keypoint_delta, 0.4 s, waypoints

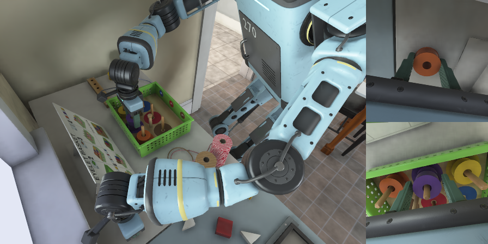R -155 580 522, -1 100 -1, -59 0 80, 57. L -111 623 167, 0 100 0, -59 0 81, 47. Base. Camera 1327, 4 75 67, 100 -6 0

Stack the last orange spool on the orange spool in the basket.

R500499500500500500500500500 L501485500502499496496499504 B500500500
